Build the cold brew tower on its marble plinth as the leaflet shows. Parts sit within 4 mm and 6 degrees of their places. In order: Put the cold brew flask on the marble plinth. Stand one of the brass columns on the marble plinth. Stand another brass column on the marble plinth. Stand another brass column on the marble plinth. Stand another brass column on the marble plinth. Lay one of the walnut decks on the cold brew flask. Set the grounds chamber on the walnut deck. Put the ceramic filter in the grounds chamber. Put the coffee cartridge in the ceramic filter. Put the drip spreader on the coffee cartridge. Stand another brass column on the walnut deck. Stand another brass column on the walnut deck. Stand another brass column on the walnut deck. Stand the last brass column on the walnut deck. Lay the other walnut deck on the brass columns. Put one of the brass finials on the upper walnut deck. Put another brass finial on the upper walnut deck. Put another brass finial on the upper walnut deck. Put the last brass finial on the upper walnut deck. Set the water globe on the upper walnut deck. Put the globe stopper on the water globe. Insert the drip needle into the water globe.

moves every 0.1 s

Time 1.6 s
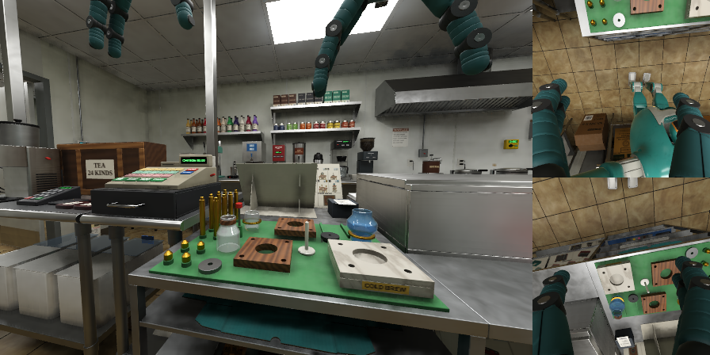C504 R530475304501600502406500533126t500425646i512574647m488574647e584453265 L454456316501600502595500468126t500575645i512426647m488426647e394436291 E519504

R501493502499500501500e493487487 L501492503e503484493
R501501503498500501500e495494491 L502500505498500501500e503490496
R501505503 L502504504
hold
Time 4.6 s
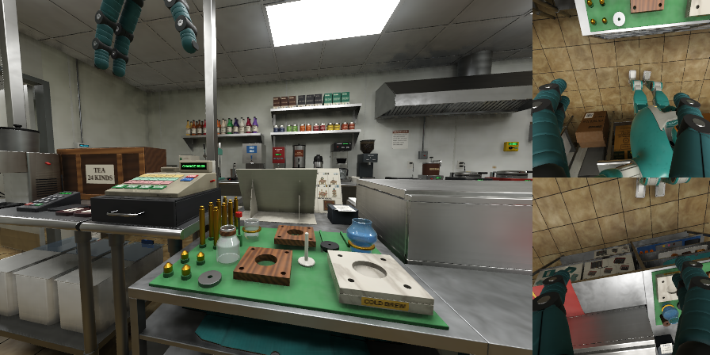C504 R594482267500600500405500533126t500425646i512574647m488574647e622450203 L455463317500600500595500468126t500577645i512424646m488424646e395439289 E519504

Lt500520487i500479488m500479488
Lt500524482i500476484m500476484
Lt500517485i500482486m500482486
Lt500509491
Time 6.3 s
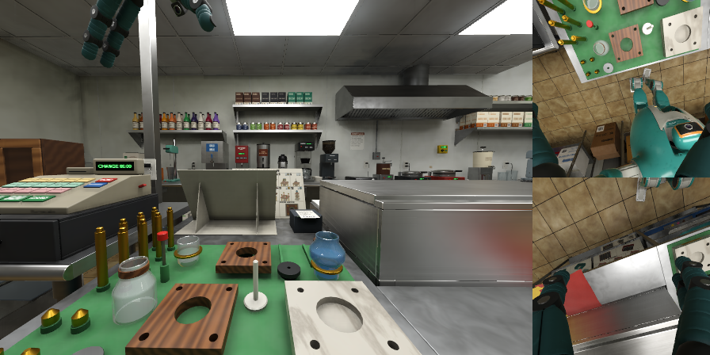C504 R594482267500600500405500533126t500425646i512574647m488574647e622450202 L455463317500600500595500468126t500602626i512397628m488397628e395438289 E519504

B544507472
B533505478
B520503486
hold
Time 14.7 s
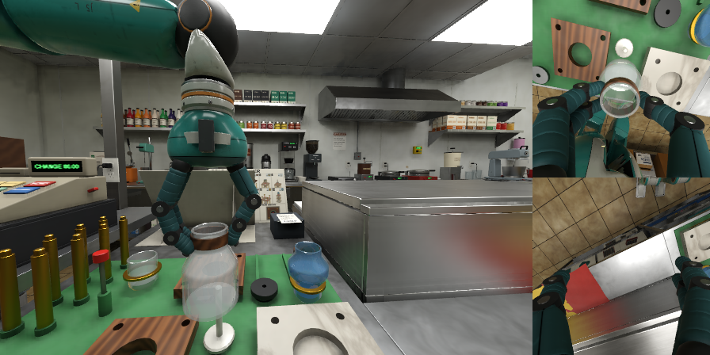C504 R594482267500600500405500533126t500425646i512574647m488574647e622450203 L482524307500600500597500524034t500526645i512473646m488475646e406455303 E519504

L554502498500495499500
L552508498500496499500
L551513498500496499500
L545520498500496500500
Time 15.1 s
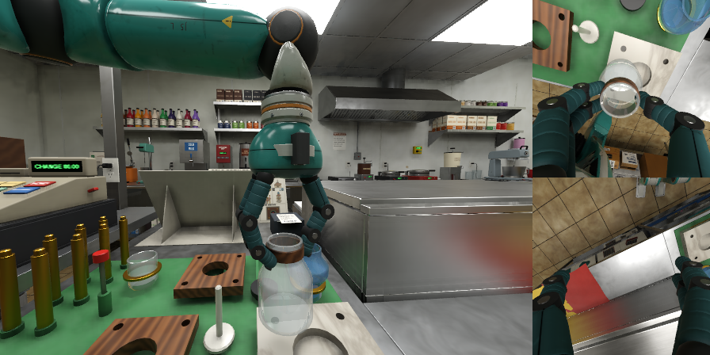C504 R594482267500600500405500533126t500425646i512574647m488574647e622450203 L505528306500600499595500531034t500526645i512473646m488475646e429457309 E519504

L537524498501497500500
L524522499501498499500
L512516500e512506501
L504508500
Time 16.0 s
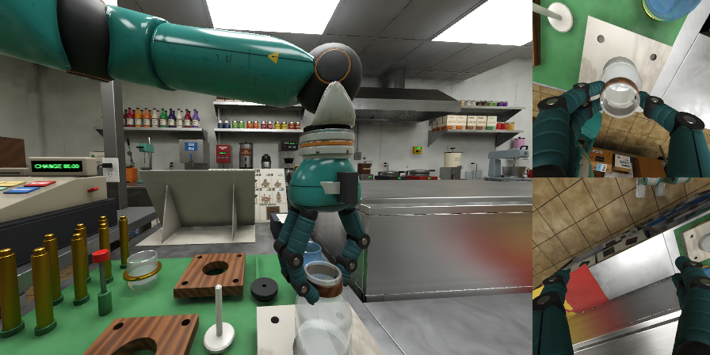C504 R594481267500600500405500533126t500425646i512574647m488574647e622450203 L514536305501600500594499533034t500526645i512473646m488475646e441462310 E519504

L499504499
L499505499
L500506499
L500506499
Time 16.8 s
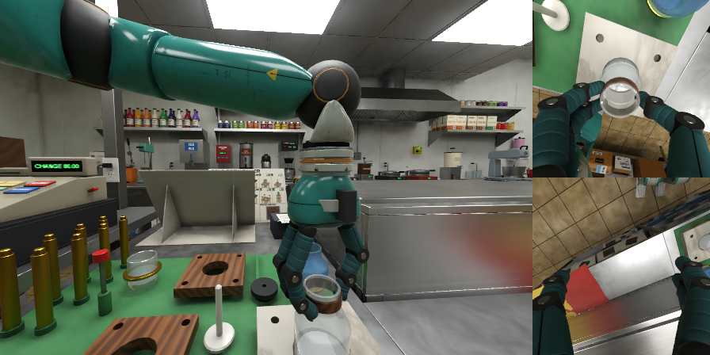C504 R594481267500600500405500533126t500425646i512574647m488574647e622450203 L514541305501600500594499533034t500526645i512473646m488475646e441465310 E519504

L500505500
L500505500
hold
hold
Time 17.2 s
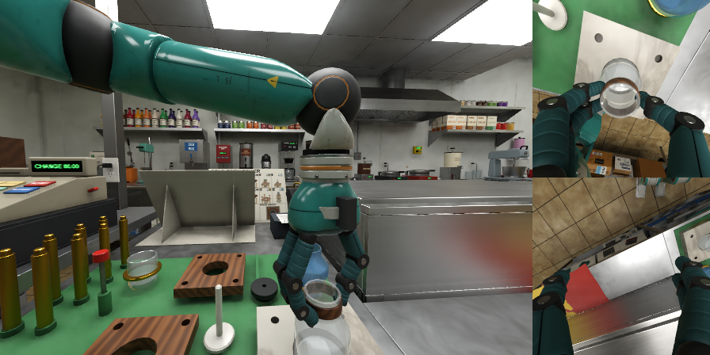C504 R594481267500600500405500533126t500425646i512574647m488574647e622450203 L514543305501600500594499533034t500526645i512473646m488475646e442466311 E519504

Lt500475491i500522493
L499502500t500488497i500511498m500509498
Lt500501500i500500501m500500501
Lt500501500i500498500m500498500
Lt500502500i500497500m500497500
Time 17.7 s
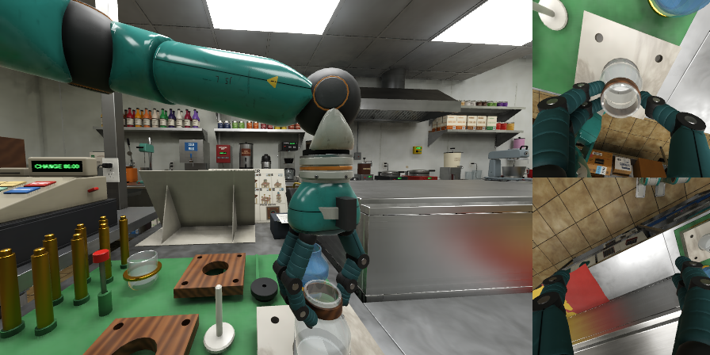C504 R594482267500600500405500533126t500425646i512574647m488574647e622450203 L514543305501600500594499533038t500528645i512472647m488474647e442466311 E519504

Lt500503500i500496500m500496500
Lt500508500i500492500m500491500
Lt500513500i500490500m500488500
Lt500510500
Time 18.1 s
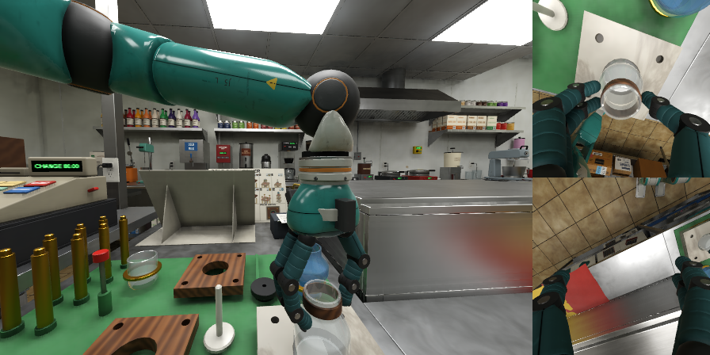C504 R594481267500600500405500533126t500425646i512574647m488574647e622450203 L514543305501600500594499533053t500536645i512465647m488466647e442466311 E519504

Lt500505500i500495500
hold
hold
hold
L500495500
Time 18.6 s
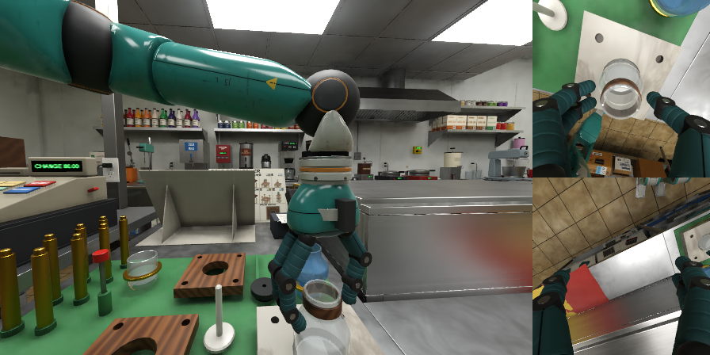C504 R594481267500600500405500533126t500425646i512574647m488574647e622450203 L514543305501600500594499533063t500541645i512461647m488461646e441466311 E519504

L500489500t500499500i500501500m500501500
L500479500t500491500i500509500m500509500
L499469500t500488500i500512500m500512500
L490467505500503500500t500488500i500512500m500512500
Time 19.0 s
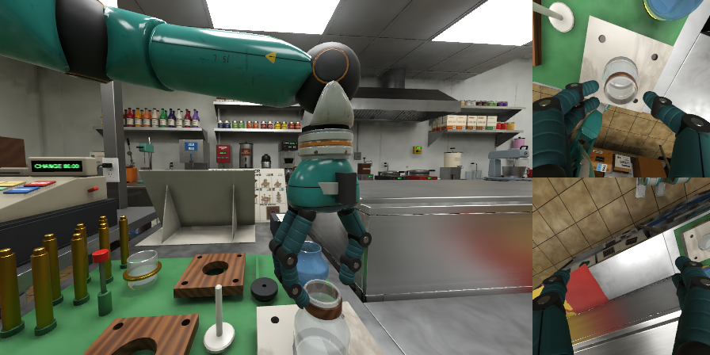C504 R594481267500600500405500533126t500425646i512574647m488574647e622450203 L514534305501600500594499533050t500534645i512467647m488467647e440461310 E519504

L477473513500508500500t500496500i500503500m500503500
L466481520500512500500t500487497i500510498m500510498
L457487524500514501500t500496499i500504499m500503499
L454492525499515501500t500489497i500510498m500510498e457497493
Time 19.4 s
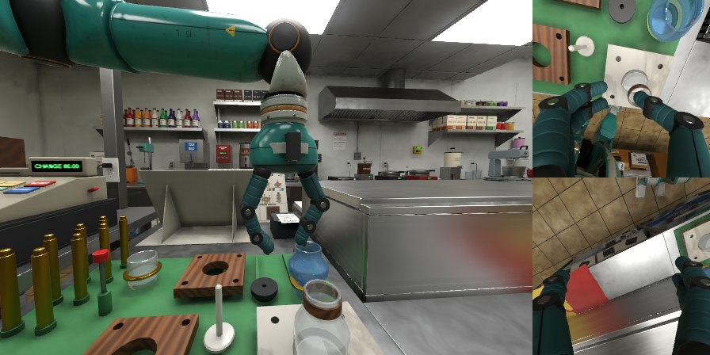C504 R594481267500600500405500533126t500425646i512574647m488574647e622450203 L500525313501600500598499517029t500522644i512476646m488476646e426458309 E519504

L454494526499516500500t500504502i500499501m500499501e458498491
L453496526500516500500e459500490
L452499526500516500500i500496501e462503489
L453498527501516500500e465502487
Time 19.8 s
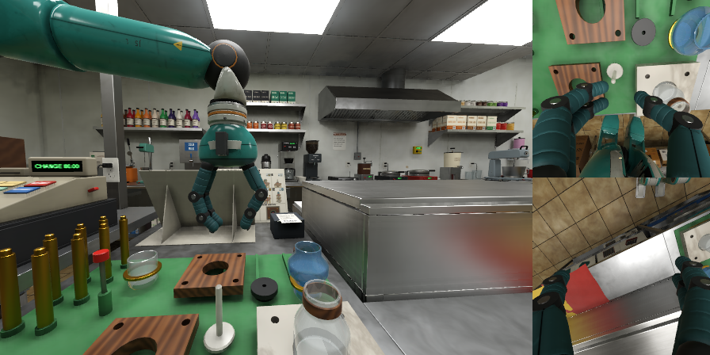C504 R594482267500600500405500533126t500425646i512574647m488574647e622450203 L479524324501600499600499493032t500526645i512476647m488476646e407458304 E519504

L453497527501516500500
L452500526500516501500m500499500
L453500527500516501500
L453500527501516500500
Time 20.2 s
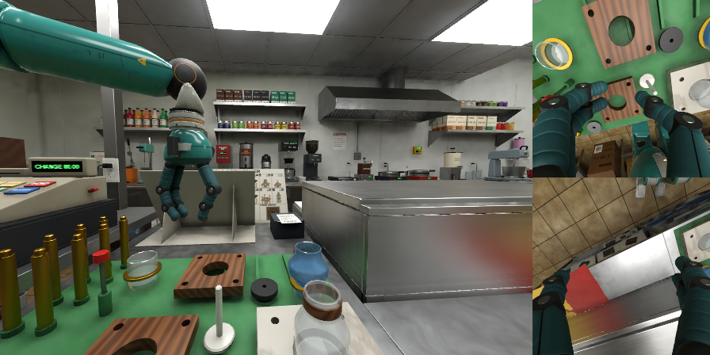C504 R594482267500600500405500533126t500425646i512574647m488574647e622450203 L458523336501600499595499470034t500526646i512475647m488475646e394459298 E519504

L453500527501516500500
L453500527500516501500
L453501527500516501500e488500491
L453501526501517500500
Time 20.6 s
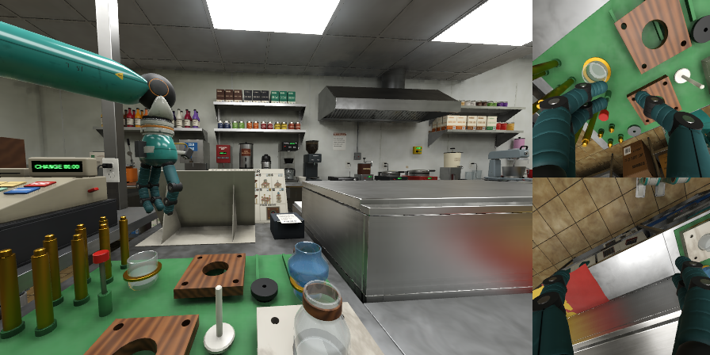C504 R594482267500600500405500533126t500425646i512574647m488574647e622450203 L437523348500600499585499448034t500526646i512475647m488475646e387460293 E519504

L453501527501517500500
L453502526501516500500
L453503527501516500500
L455505526500516501500
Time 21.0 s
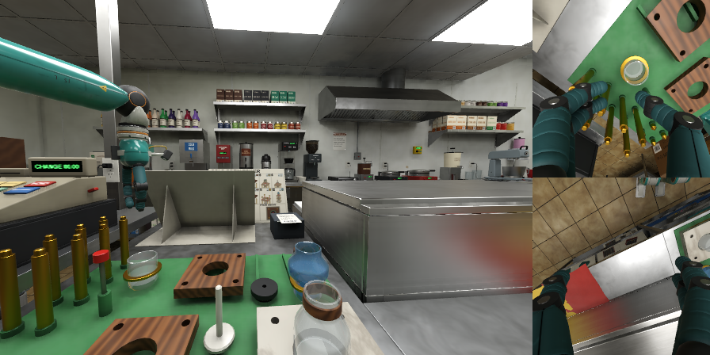C504 R594482267500600500405500533126t500425646i512574647m488574647e622450203 L416524359501600500570499429034t500526646i512475647m488475646e384463292 E519504

L458507524500515501500
L468508518501511501500
L481509511501507501500
L491507505
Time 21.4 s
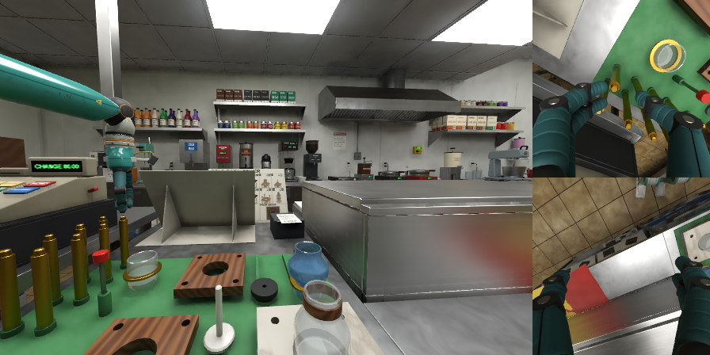C504 R594482267500600500405500533126t500425646i512574647m488574647e622450203 L402527367500600499557499418034t500526646i512475647m488475646e386466294 E519504

hold
L500501500
hold
hold
L500503500
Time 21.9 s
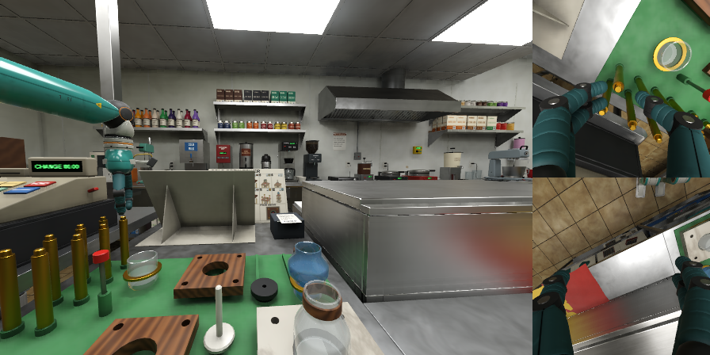C504 R594482267500600500405500533126t500425646i512574647m488574647e622450203 L401528367500600500557500418034t500526646i512475647m488475646e386467295 E519504

L500507500
L500514500
L500521500t500499500i500501500m500501500
L500521500t500490500i500509500m500509500
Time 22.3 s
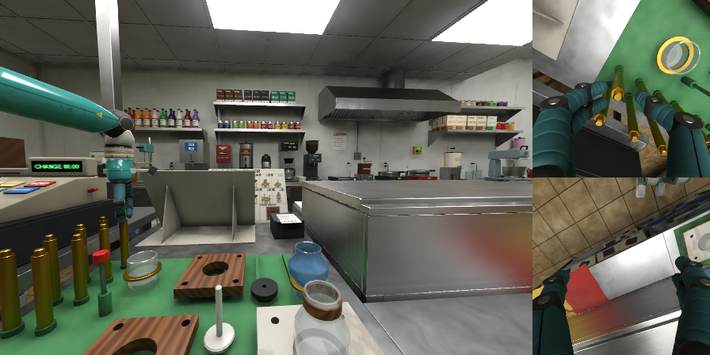C504 R594482267500600500405500533126t500425646i512574647m488574647e622450203 L401536367500600499557500418033t500526646i512476647m488475646e386469295 E519504

L500516500t500488500i500512500m500512500
L500508500t500491500i500508500m500508500
L500503500t500492497i500506498m500506498
Lt500497500i500504500m500504500
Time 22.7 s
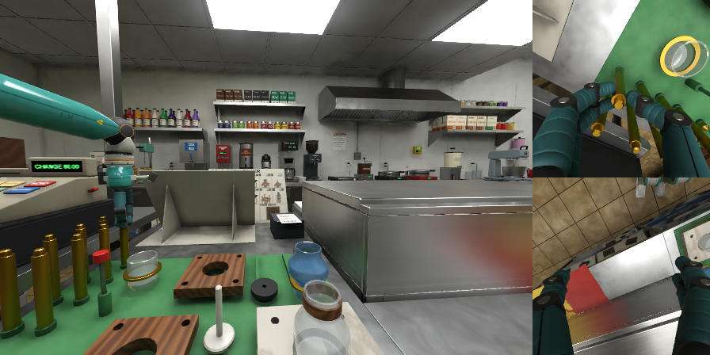C504 R594482267500600500405500533126t500425646i512574647m488574647e622450203 L401539367500600500557500418011t500514645i512486646m488486646e386471295 E519504

Lt500495498i500504499m500504499
Lt500486494i500511496m500511496
Lt500477487i500518491m500518492
Lt500476486i500519490m500518491
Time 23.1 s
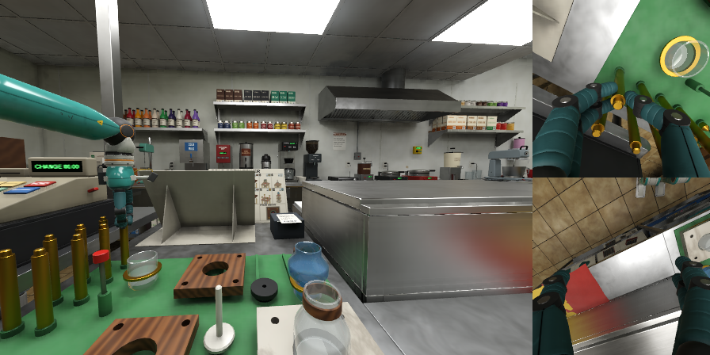C504 R594482267500600500405500533126t500425646i512574647m488574647e622450203 L401539367500600500557500418006t500511644i512488645m488488646e386471295 E519504

Lt500477487i500519491m500518492
Lm500518492
hold
Li500518492
hold
L500498500
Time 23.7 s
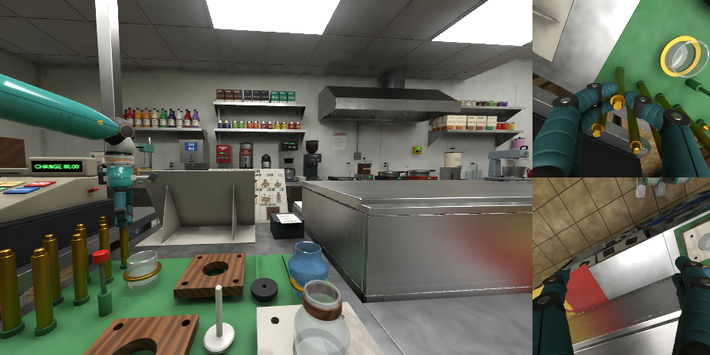C504 R594482267500600500405500533126t500425646i512574647m488574647e622450203 L401539367500600500557500418006t500511644i512489645m488488645e386471295 E519504

L500492500
L502484500e501491499
L507473497e500485497
L515466493500498500500
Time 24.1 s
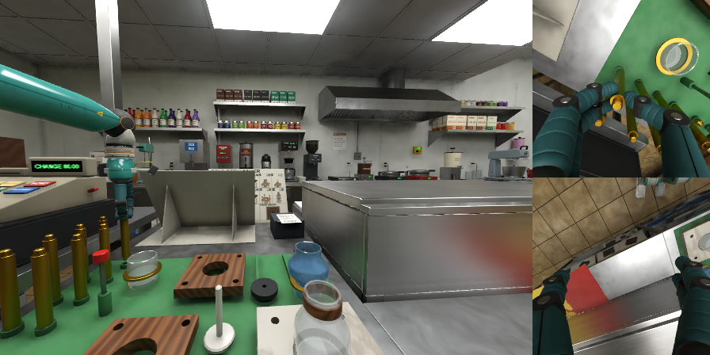C504 R594482267500600500405500533126t500425646i512574647m488574647e622450203 L403532367500600500557500418005t500511644i512489645m488488645e386467295 E519504

L529468488500496500500
L541474484500495500500
L547480482500495500500
L549485481499494500500
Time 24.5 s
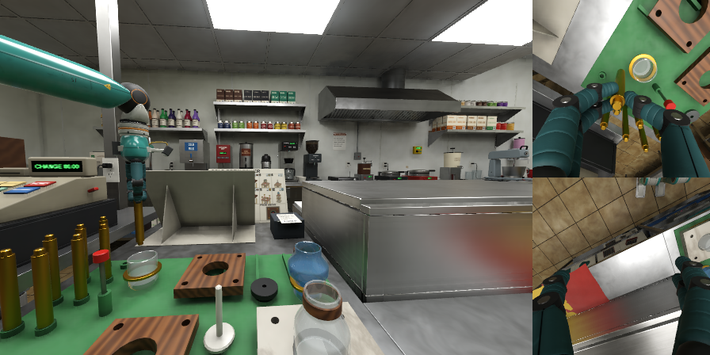C504 R594482267500600500405500533126t500425646i512574647m488574647e622450203 L419520361499600501562501422005t500511644i512489645m488488645e386461293 E519504

L550489480499494500500
L550492480500494500500
L551494480500494500500e515493508
L551495480499494500500e519493510
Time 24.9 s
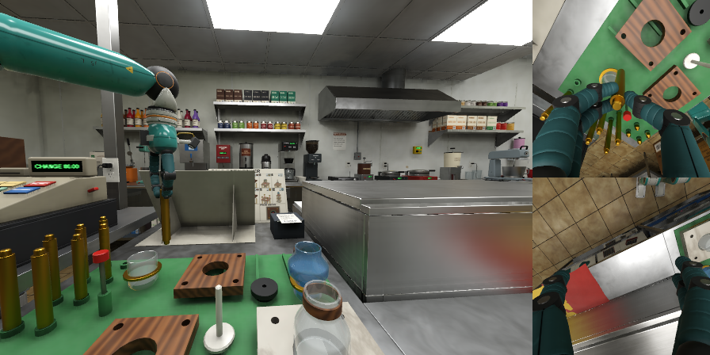C504 R594482267500600500405500533126t500425646i512574647m488574647e622450203 L441516352499600501569501428005t500511644i512489645m488488645e392459296 E519504

L551496480499494500500e522496512
L551499480500494500500t500478488m500519491e523498512
L551500480500494500500e526498512
L551500480500494500500e530498513
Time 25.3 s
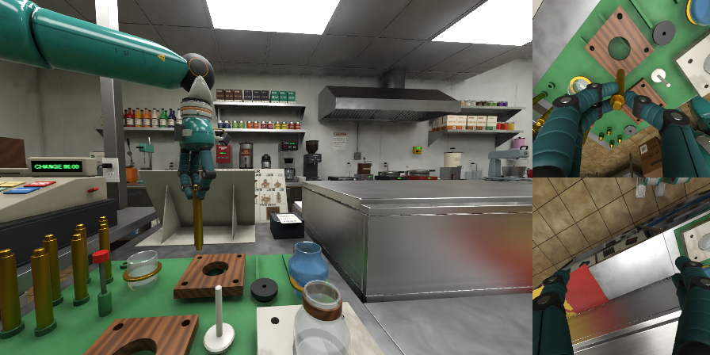C504 R594482267500600500405500533126t500425646i512574647m488574647e622450203 L463516343498600500575501434005t500511644i512489645m488488645e402458302 E519504

L551501480500494499500e532498512
L551503480500494499500
L551503481500494500500
L551506480500493500500
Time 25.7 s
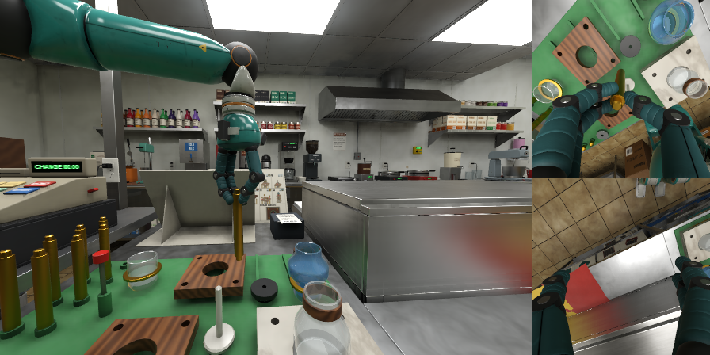C504 R594482267500600500405500533126t500425646i512574647m488574647e622451203 L486517335498600500581502442005t500511644i512489645m488488645e418457307 E519504

L551506480500493500500
L550506481500494500500
L550508481500494500500
L549510481500494500500e545502499
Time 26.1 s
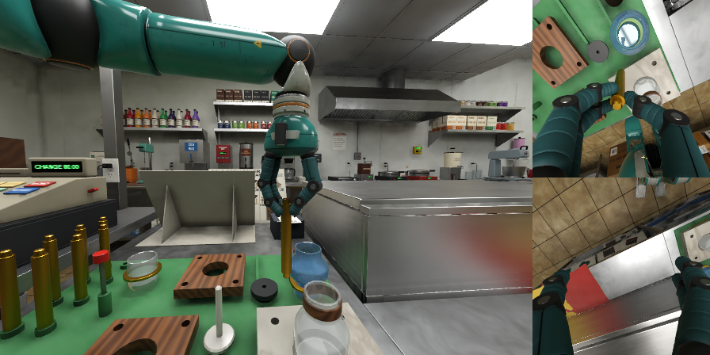C504 R594482267500600500405500533126t500425646i512574647m488574647e621450203 L508520326498600500587502450005t500511644i512489645m488488645e437459309 E519504

L546513482500495500500e543503497
L540514484500496500500
L526513489500497500500
L514510495501498499500
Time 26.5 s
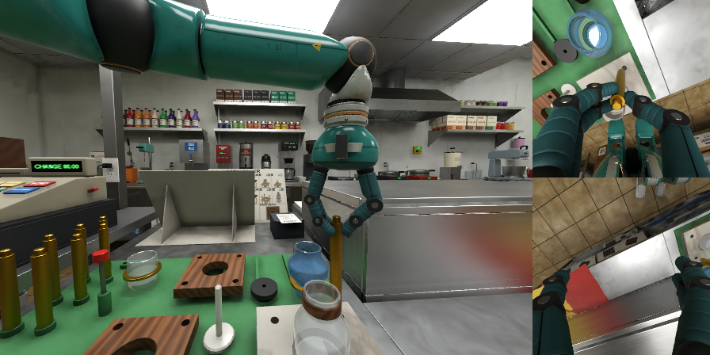C504 R594482267500600500405500533126t500425646i512574647m488574647e621450203 L525525319497600500590502456005t500511644i512489645m488488645e453461308 E519504

L505506499
L501502500
hold
hold
hold
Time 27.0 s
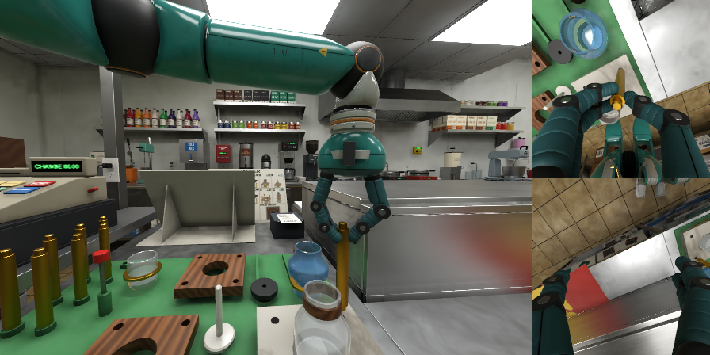C504 R594482267500600500405500533126t500425646i512574647m488574647e622450203 L527527319498600500590502457005t500511644i512489645m488488645e455462308 E519504

L499502500
L498504500
L498506500
L499506500
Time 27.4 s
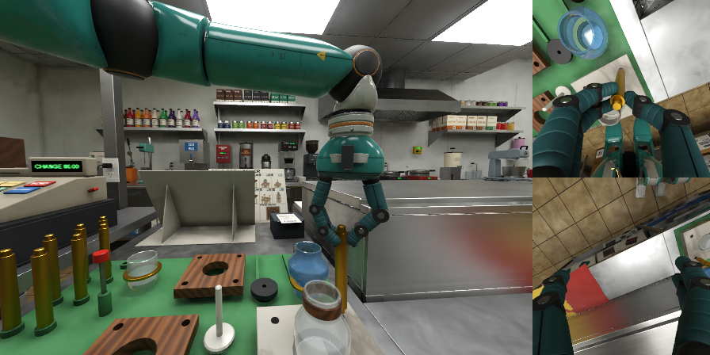C504 R594482267500600500405500533126t500425646i512574647m488574647e622450203 L526529319498600500590502456005t500511644i512489645m488488645e454463308 E519504

L500505500
L500505500
L500506500
L500506500
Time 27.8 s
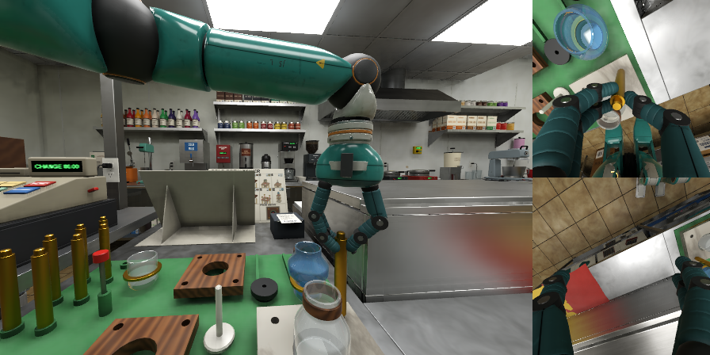C504 R594482267500600500405500533126t500425646i512574647m488574647e622450203 L526531319498600500590502457005t500511644i512489645m488488645e454464308 E519504

L500505500
L500504500
hold
hold
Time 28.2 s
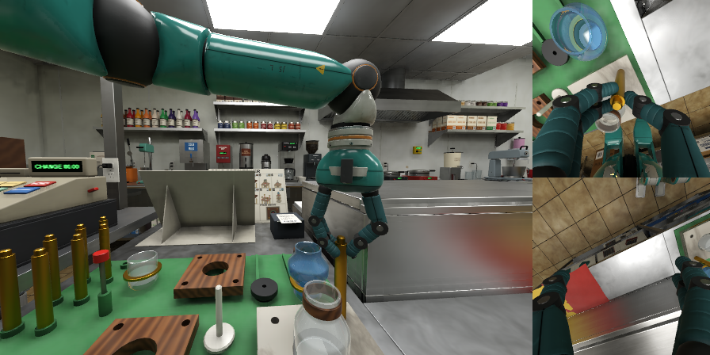C504 R594482267500600500405500533126t500425646i512574647m488574647e622450203 L526533319498600501590502457005t500511644i512489645m488488645e454465308 E519504

Lt500483492i500515494m500516493
Lt500493497i500506498m500506497
Lt500501500i500499500m500499500
Lt500502500i500498500m500498500
Lt500503500i500497500m500497500
Lt500503500i500496500m500496500
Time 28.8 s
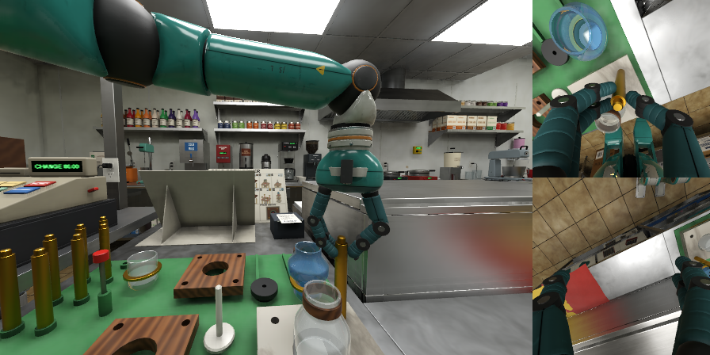C504 R594482267500600500405500533126t500425646i512574647m488574647e622450203 L526533319498600500590502457012t500514644i512486646m488485646e454465308 E519504

Lt500509500i500492500m500492500
Lt500509501i500492501m500493501
hold
L500500500
hold
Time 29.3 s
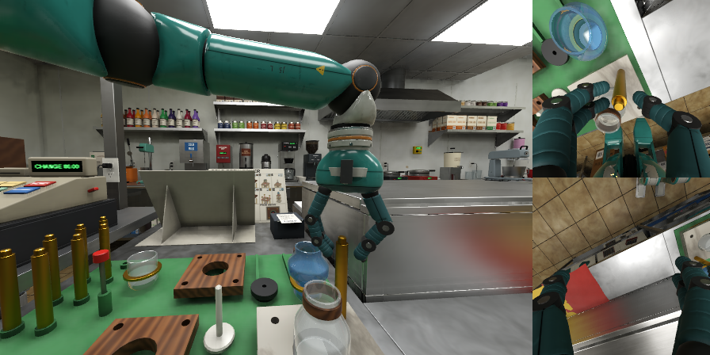C504 R594482267500600500405500533126t500425646i512574647m488574647e622450203 L526533319498600500590502457028t500523645i512478646m488478646e454465308 E519504

L500494500
L500487500t500503500i500498500m500497500
L500475500
L499467500i500498500
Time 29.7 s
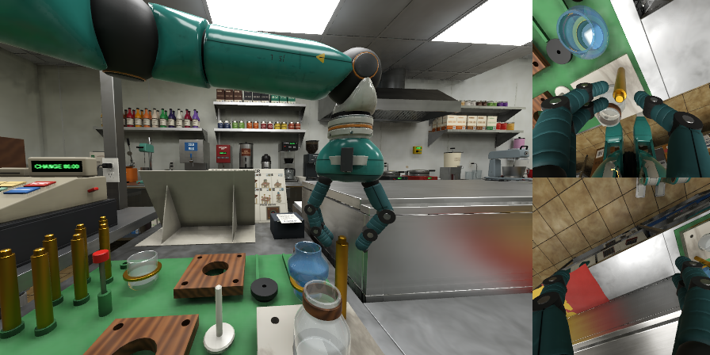C504 R594482267500600500405500533126t500425646i512574647m488574647e622450203 L526527319498600501590502456032t500525645i512476647m488476647e454462308 E519504

L490468503500499500500
L479476507500498500500
L466485512499496500500
L456491516499495500500
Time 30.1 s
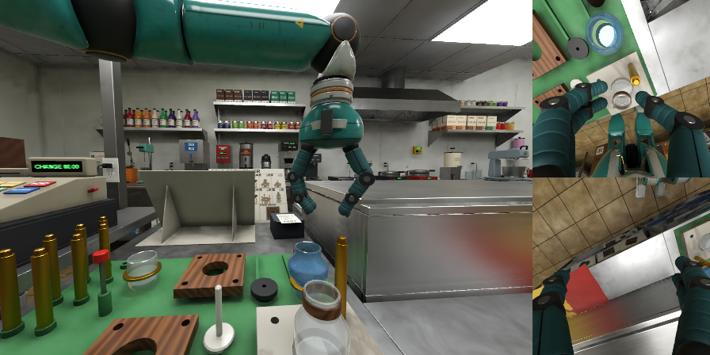C504 R594482267500600500405500533126t500425646i512574647m488574647e622450203 L517516322498600500591502459034t500526645i512475647m488475647e445456308 E519504

L451495518500495500500
L450498517500495500500
L450500517500494500500e457497496
L450501518500494500500
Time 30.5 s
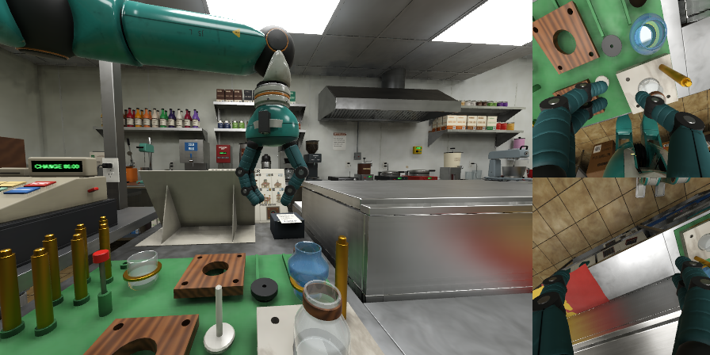C504 R594482267500600500405500533126t500425646i512574647m488574647e622450203 L496515330499600500594501467034t500526645i512475647m488475647e425455308 E519504

L451502518500495500500
L450503518499495501500
L451502518500494500500
L451503518500494500500
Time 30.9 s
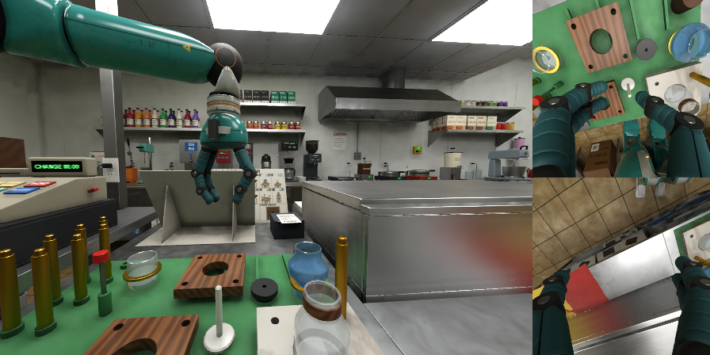C504 R594482267500600500405500533126t500425646i512574647m488574647e622450202 L474516337499600500597501475034t500526645i512475647m488475647e408456304 E519504

L451504517500495500500
L451504518500495500500e472500486
L450503518500494500500
L450503518500494500500
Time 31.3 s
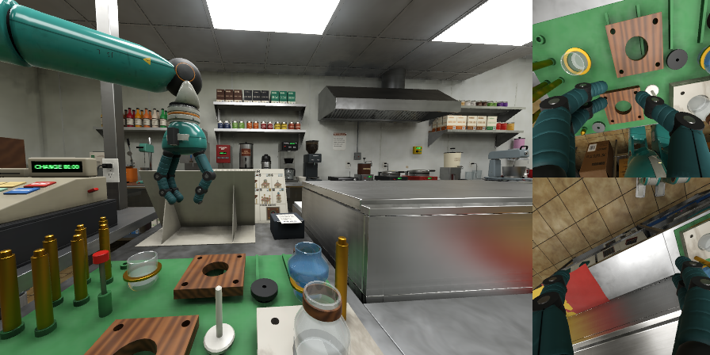C504 R594482267500600500405500533126t500425646i512574647m488574647e621451202 L452518345500600500599500484034t500526645i512475647m488475647e395457298 E519504

L451505518500495500500
L451505518500495500500
L451505517500495500500
L451505517500494500500
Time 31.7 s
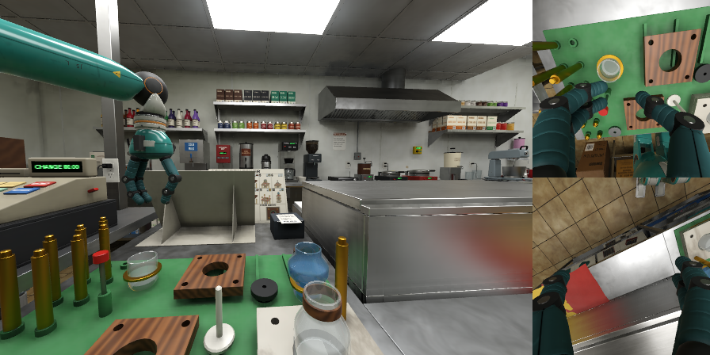C504 R594482267500600500405500533126t500425646i512574647m488574647e621451202 L430520353500600499600500491034t500526645i512475647m488475647e386460293 E519504

L451505518500494500500
L451506518501495501500
L451507518501495501500e496502498
L452508517500495500500e499503500
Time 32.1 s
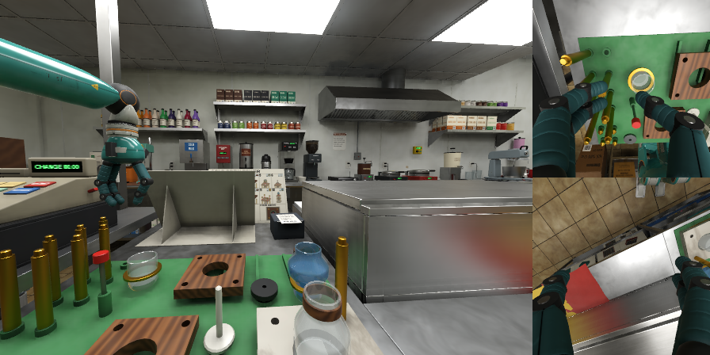C504 R594482267500600500405500533126t500425646i512574647m488574647e622450203 L408522360500600499600500500034t500526645i512475647m488475647e383461291 E519504

L455509517500495500500
L459510515501495500500
L471511510
L484510506501498501500
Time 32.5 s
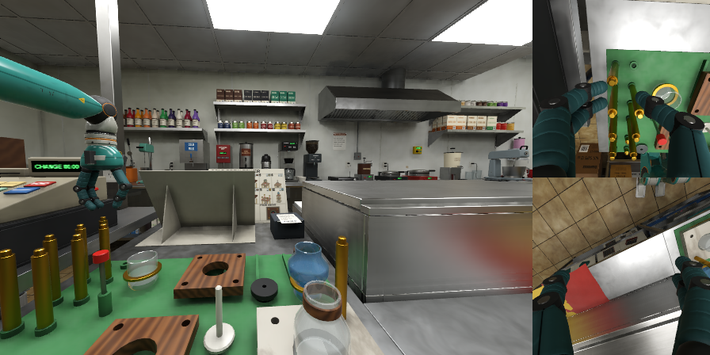C504 R594482267500600500405500533126t500425646i512574647m488574647e622450202 L391527366501600500600499506034t500526645i512475647m488475647e384465292 E519504

L494506503
hold
L500500500500500500500
hold
